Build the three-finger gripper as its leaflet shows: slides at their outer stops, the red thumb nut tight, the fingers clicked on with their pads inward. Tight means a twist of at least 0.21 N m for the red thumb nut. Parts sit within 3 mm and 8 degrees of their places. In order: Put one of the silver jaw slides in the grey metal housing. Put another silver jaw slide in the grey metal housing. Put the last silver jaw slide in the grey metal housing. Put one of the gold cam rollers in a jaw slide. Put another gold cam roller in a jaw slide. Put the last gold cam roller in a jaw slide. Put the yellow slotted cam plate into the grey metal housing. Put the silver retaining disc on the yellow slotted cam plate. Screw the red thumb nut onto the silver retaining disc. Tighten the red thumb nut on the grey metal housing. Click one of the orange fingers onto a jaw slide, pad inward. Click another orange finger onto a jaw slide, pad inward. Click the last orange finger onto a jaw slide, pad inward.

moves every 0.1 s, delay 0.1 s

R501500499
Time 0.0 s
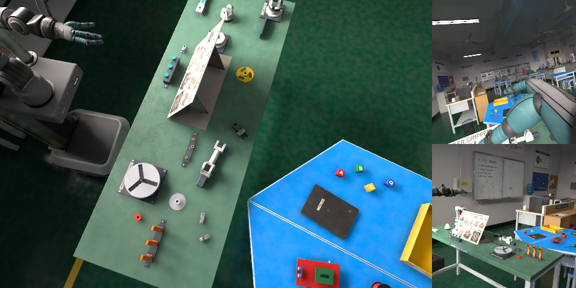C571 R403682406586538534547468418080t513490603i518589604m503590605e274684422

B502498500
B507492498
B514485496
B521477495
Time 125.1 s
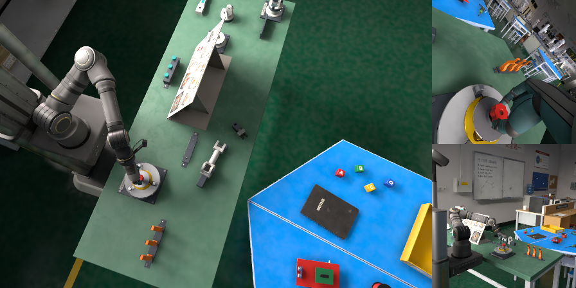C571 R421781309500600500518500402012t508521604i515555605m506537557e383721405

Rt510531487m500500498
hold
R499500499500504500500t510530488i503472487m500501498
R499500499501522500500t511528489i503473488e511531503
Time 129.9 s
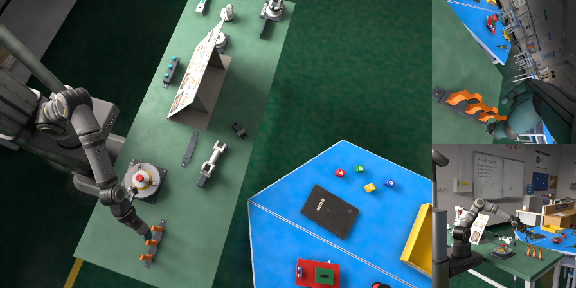C571 R432770253489594467580489441027t513512605i512566605m506537562e388698350

R502507485494478501500
R502506489495480500500
R501505493496484499500
R501503496
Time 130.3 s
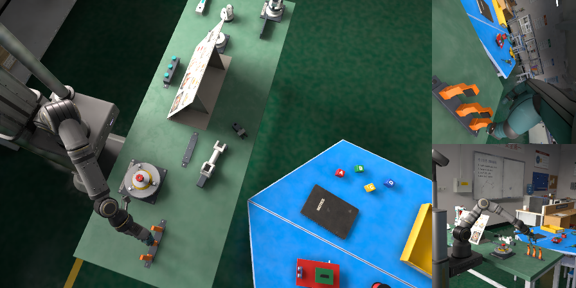C571 R433772248497591459592487463027t513512605i512566605m506537562e382695339

R500502498499495500500
hold
R500500500
hold
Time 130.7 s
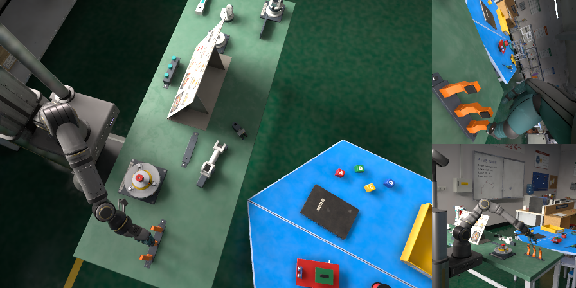C571 R433773247500591458594486470027t513512605i512566605m506537562e381696336

R500502500t500504500i500496500
R501510500t500505500i500495500
R501517500t500505500i500495500
R501517500t500505500i500494500
R500512500t500505500i500495500
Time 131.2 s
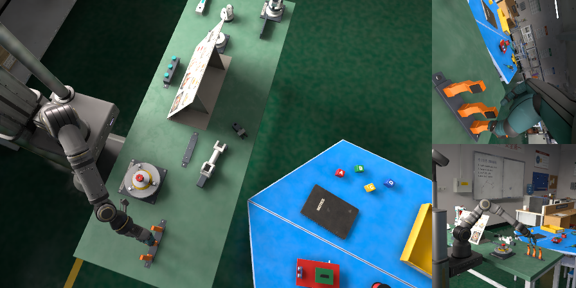C571 R433776247500591458594486470020t513516605i513562605m506537562e381697335

R500506500i500494500
Rt500505500i500494500
Rt500505500i500494500
Rt500505500i501494500
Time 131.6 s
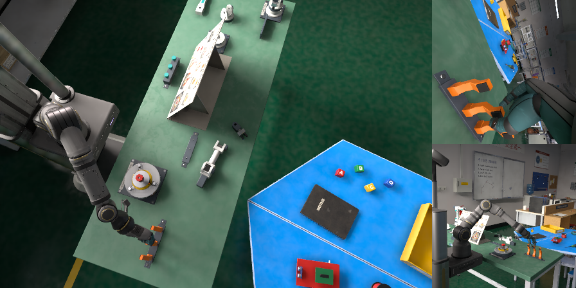C571 R433778247500591458594486470011t513521605i513555606m506537562e382698334

Rt500505500i501494500
Rt500505500i501494500
Rt500505500i501494500
Rt500502499i500497499
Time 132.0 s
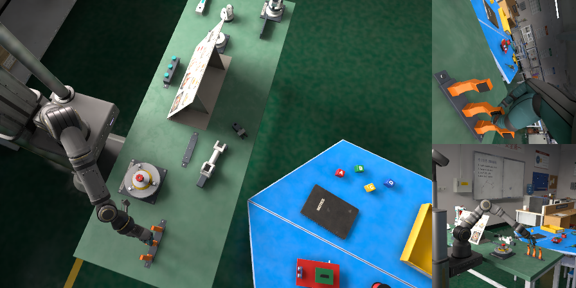C571 R433778247500591458594486470003t513526605i513549606m506537562e382698334

Rt500505498i500494498
Rt501508497i501493497m500500497
hold
R500497500i501493498
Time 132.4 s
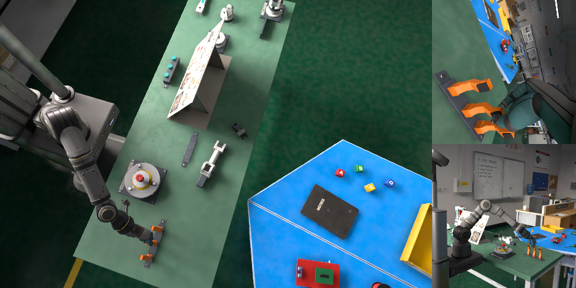C571 R433778247500591458594486470002t513527604i513548606m506537561e382698334

R500488500m500500497
R500475500
R501458500
R501446502t500507498i501492497m500500497
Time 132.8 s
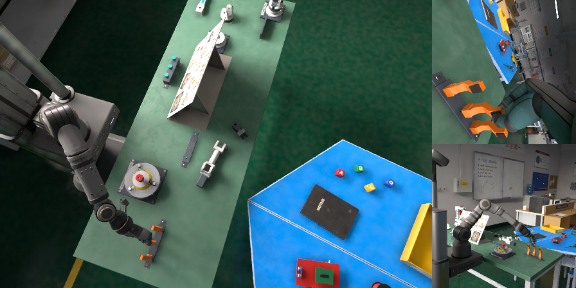C571 R433773247500591458594486470002t513528604i513548606m506537557e381696335

R500438509
R499441520e485481530
R499452536e479478537
R498468551
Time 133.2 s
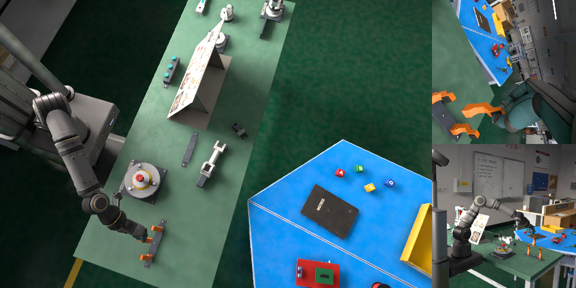C571 R433753251500590457594486470002t513527604i513547606m506537555e376690342

R498486561
R497501563
R498510556500500501500
R499513548
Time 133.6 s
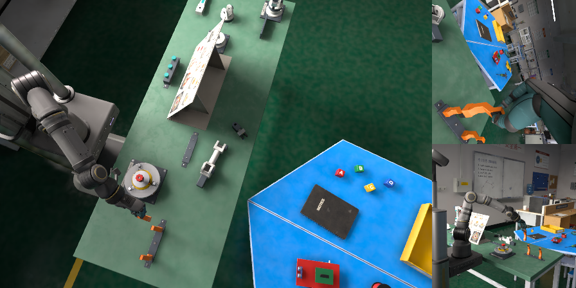C571 R432748272500590457594485469002t513527604i513547606m506537555e364682355

R499514544
R499515547
R499516552
R499518553
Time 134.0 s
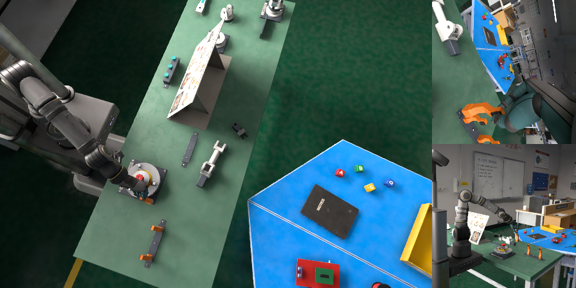C571 R432753288499590457594486469002t513527604i513547606m506537555e356680362

R498519551
R498521539
R499521524
R500516510
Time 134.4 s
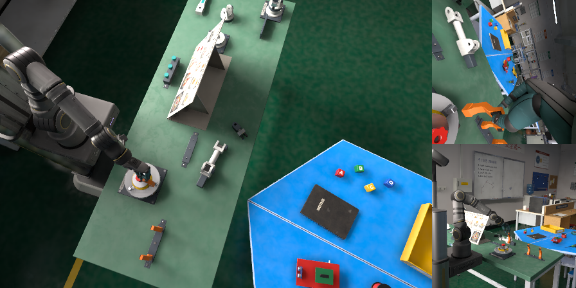C571 R431760304500590457594486469002t513527604i513547606m506537555e355682375

hold
R500502501501500500500
R500500500
hold
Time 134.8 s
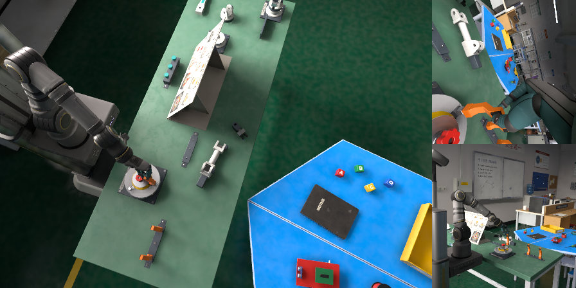C571 R431763306499590457594486469002t513527604i513547606m506537555e355682375

hold
R501502499
R502505499500501500500
R502508499
R501508499
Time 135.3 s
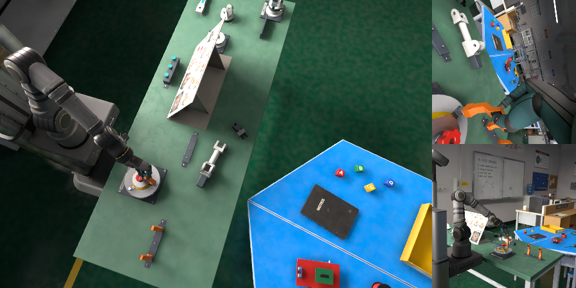C571 R431764306499591458594486469002t513527604i513547606m506537555e356682374

R501508499
R500508499
hold
R500504500
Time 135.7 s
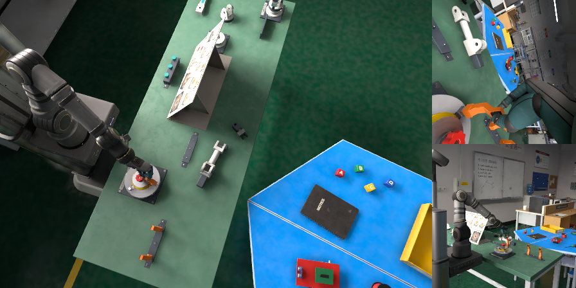C571 R432767306499591458594486468002t513527604i513547606m506537555e357682373

hold
hold
hold
R501502499
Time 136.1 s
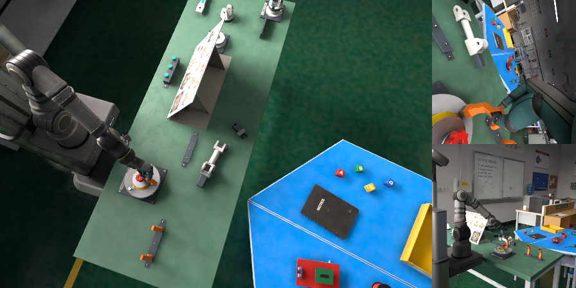C571 R432768306499591458594486468002t513527604i513547606m506537555e358682372

R502505499t502513496i502487495
R502508498t503520493i504481491
R501509499t503522492i504479490m500501499
R500509499
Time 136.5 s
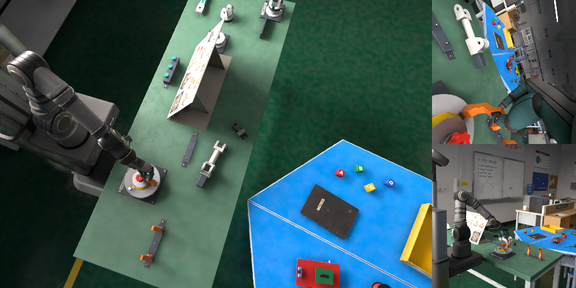C571 R432769306499590457594486468001t512528604i514547605m506537555e358682371

R500510500m500501498
R500510499t505521492
Rt504522491
R501504499
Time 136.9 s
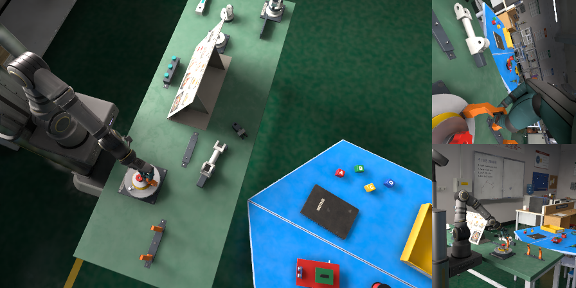C571 R432770306499590457594485468001t511528604i514546605m506538553e359682370

R501500499
R501498499
R501496499
hold
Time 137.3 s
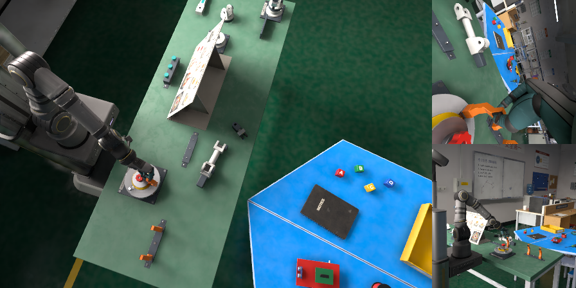C571 R432770306499591458594486468001t511528604i514546605m506538553e359682371

hold
R502498499
hold
hold
R501500500t501517494i502485493
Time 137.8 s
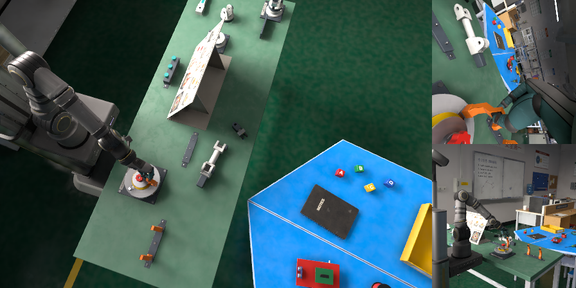C571 R432769306499591458594487468002t512528604i514546605m506538553e359682371

R501501500t501506498i501495498
Rt500499500i500501500
R501500499i500501500
R501498499t500498500i500502500
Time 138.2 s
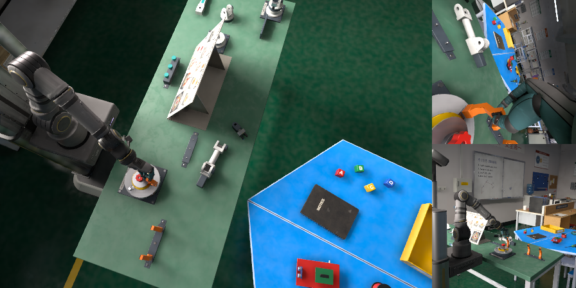C571 R432769306499591458594486468004t511526604i514548605m506538553e359682371

R501495499t501499500i500502500
R501491499t501496500i500507500m500500501
R501487498t501493500i499510500m500501503
R501483490504499498500t501493500m500499504
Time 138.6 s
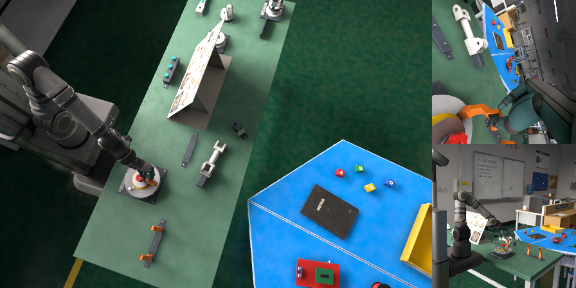C571 R432768306499591458594486468010t512522605i514551605m506538553e358682372

R502481480507499497500t501497500m500498507
R502485474508499497500t501501500
R502491474507499498500t500502500m499500505
R502495476505499499500t500502500m500500502
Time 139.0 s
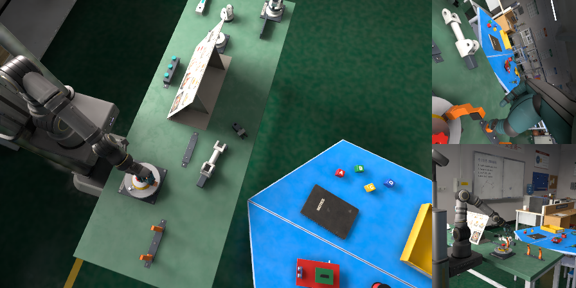C571 R433762300502593464594486469016t513518605i513559605m506536560e355680366

R502496477504499499500m500500502e502500477
R502496476504499499500m500500501e506501484
R503498473505499498500e515503488
R504502468506499498500e524506488
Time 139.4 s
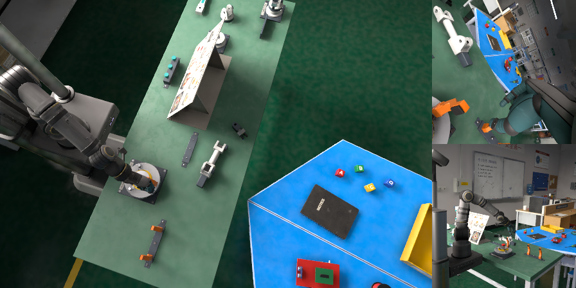C571 R434761292503595469594487469015t513520605i513559605m505536562e355680358

R505506464507499497500e532510487
R505511458508499497500
R505514450509499496500
R505518447510498496500
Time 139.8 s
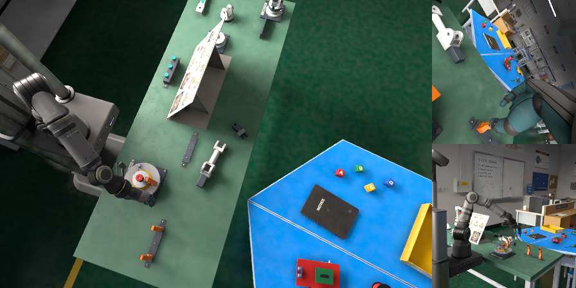C571 R435763280506597478594487469015t513520605i513559605m505537562e365683353

R505520449511498496500
R504520458511498496500
R502518468510499496500
R500513480507499497500
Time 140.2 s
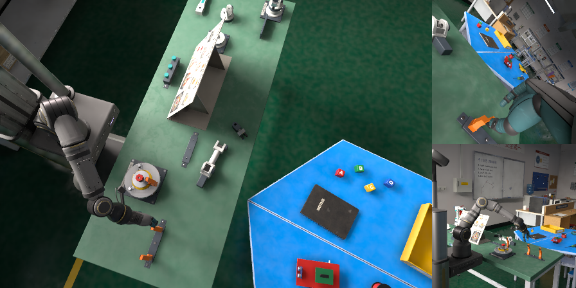C571 R437770263511599491594487470015t513520605i513559605m505537562e380693341

R500507490
hold
hold
hold
R500509499t500505500i500495500
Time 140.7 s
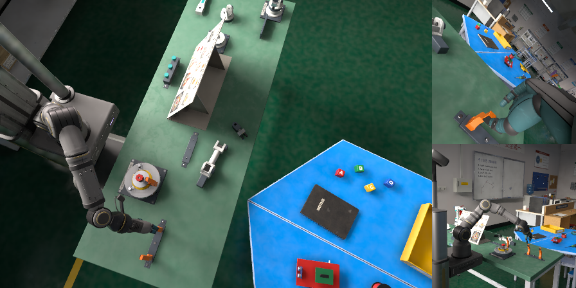C571 R437772260513599496594486470015t513520605i513559605m505537562e383698335

R500517499
R500519499t500505500i500495500
R500513500t500504500i500495500
R500507500t500504500i501495500
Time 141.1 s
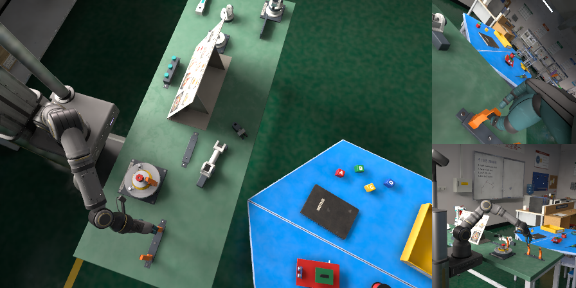C571 R437777260513599496594486469008t513524605i513554605m505537562e383699333

Rt500504500i501495500
Rt500505500i501495500
Rt499500500i500497500
Rt500504498i500496498
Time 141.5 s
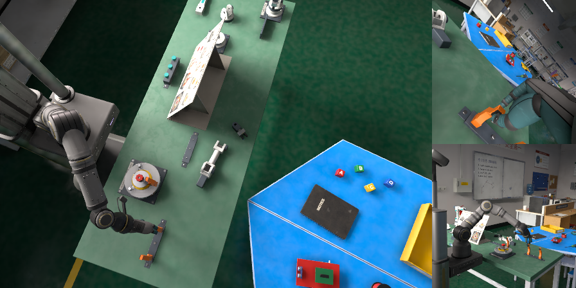C571 R437778260513599496594486469003t513528605i514550606m505537562e384700333

R500498500t501507497i501493497m500500497
R500490500i501494498
R499482501500501500500t501508498i501494498
R497481506500508500500i501493498m500500497e495487516
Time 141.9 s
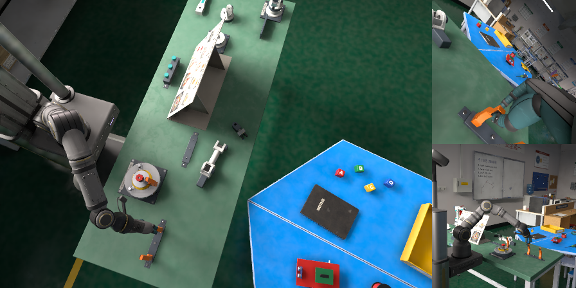C571 R437778260513599496594486470002t513528604i514549605m505537560e384700333

R494486512500515500500e493483524
R491490516500521500500m500500497
R489491518500523500500
R488492519500524500500
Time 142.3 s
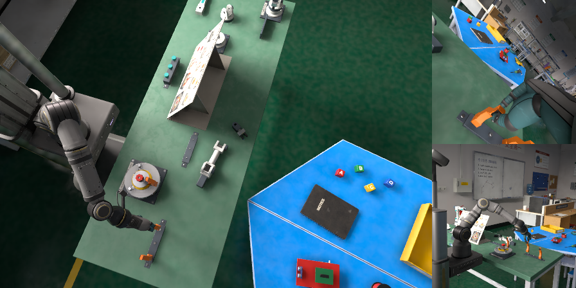C571 R436772263513599494589486456001t513528604i513549605m505537557e381694340

R489491519500524500500m500500498
R489492519500524501500
R489492519501524501500
R489493519500523501500
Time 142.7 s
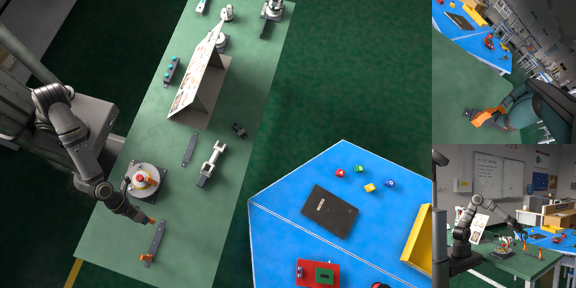C571 R431769269510599490573486433001t513528604i513549605m505537555e375688350

R489493519500523500500e516510551
R489492518500523501500e527522560
R490490518500524500500
R490489518499524501500
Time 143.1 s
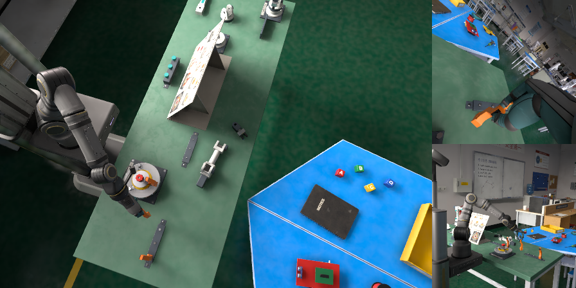C571 R427767276507599489551487415001t513528604i513549605m505537555e378689365

R490491519499524501500
R490491519499524501500
R489492519500524500500
R488493519500524500500
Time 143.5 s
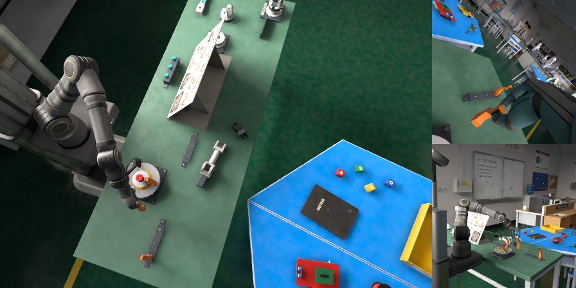C571 R424764283504599487525486404001t513528604i513549605m505537555e387704385

R488494519500524501500
R489495519500524501500
R489495519501524501500
R489497518501524501500
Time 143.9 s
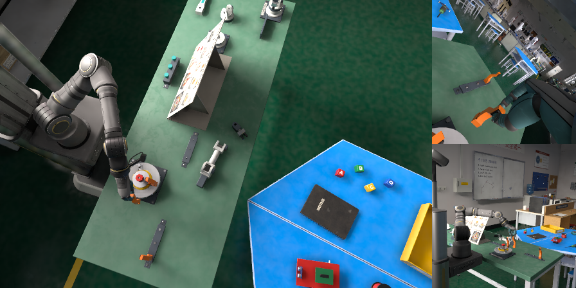C571 R419761289500599486497486401001t513528604i513549605m505537555e391719396

R489498517501524501500
R490499516500524501500
R491500514500524501500
R492502512501524501500e509521496
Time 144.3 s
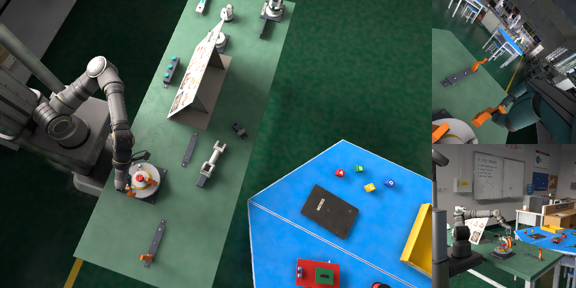C571 R416760296496599486469486406001t513528604i513549605m505537555e392728399

R494504510501524501500
R495506508501524501500
R496506506500523500500
R496505504500521500500
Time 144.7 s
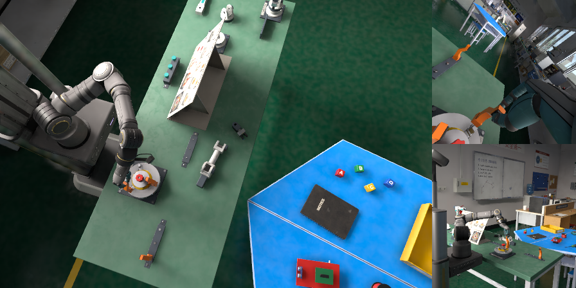C571 R413761300492599488443486419001t513528604i513549605m505537555e396735397

R497504503500517500500
R499502501501511500500
hold
R500500499
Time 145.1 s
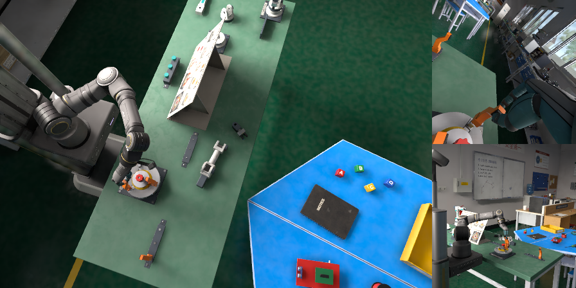C571 R412763302490599490427486433001t513528604i513549605m505537555e398737394

hold
hold
R499504499
R499507499501501501500
R499509499
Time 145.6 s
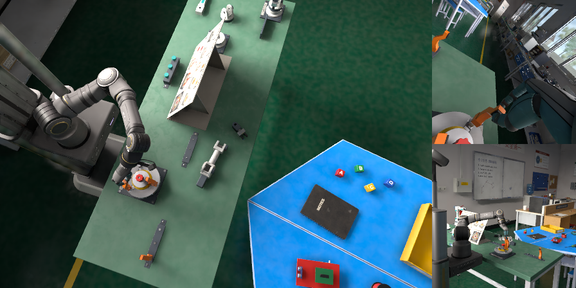C571 R412763302490599491426486434001t513528604i513549605m505537555e399737393

R500508499
R500507499500500500500
R500507499
R500505499
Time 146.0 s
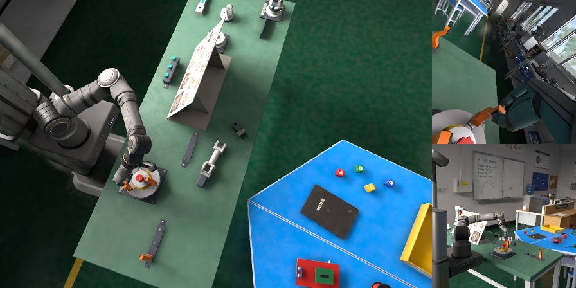C571 R412766301489599492426486434001t513528604i513549605m505537555e399738393

hold
hold
hold
R499502499t501512496i502488495
R499505498t502519493i503481492
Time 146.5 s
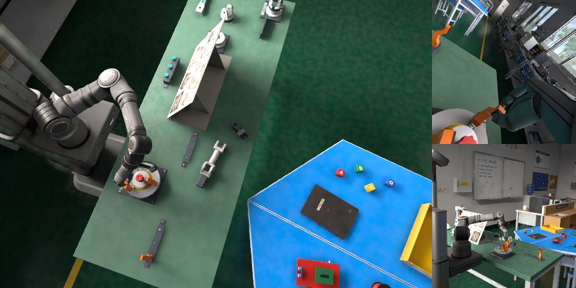C571 R412768301489599491426486434001t513529604i513549605m505537555e399739393

R499508498t502521492i504479491m500501499
R500509499
R500509499i502480490m500501498
R500510499t503521492
